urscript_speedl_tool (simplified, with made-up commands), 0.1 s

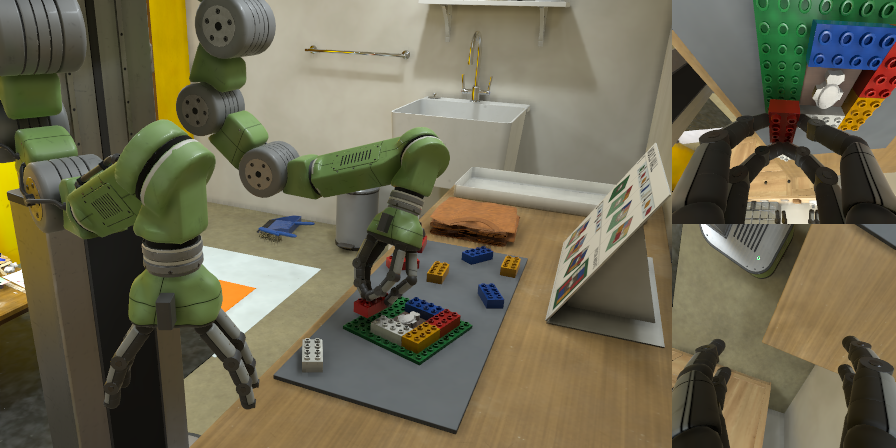R -162 406 564, 0 100 0, 100 0 2, 126, tips 18 -74 147, 18 74 147, -18 74 147, -18 -74 147. L 76 464 916, -31 89 -34, 75 0 -66, 25, tips 19 19 146, 18 -22 146, -18 -6 146, -18 4 146. Base. Camera 1333, 1 35 94, 100 -2 0

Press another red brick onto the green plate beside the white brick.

right: speedl(in_tool([0.000, 0.000, 0.000, 0.00, 0.00, 0.00]), a=5)
right: rq_move(0)
right: set_thumb([0.000, 0.000, 0.000])
right: set_index([0.000, 0.000, 0.000])
right: set_middle([0.000, 0.000, 0.000])
right: set_ring([0.000, 0.000, 0.000])
left: speedl(in_tool([0.021, 0.006, 0.035, 0.02, -0.04, -0.07]), a=5)
left: rq_move(235)
left: set_thumb([0.000, 0.000, 0.000])
left: set_index([0.000, 0.000, 0.000])
left: set_middle([0.000, 0.000, 0.000])
left: set_ring([0.000, 0.000, 0.000])
set_base([0.000, 0.000, 0.00])
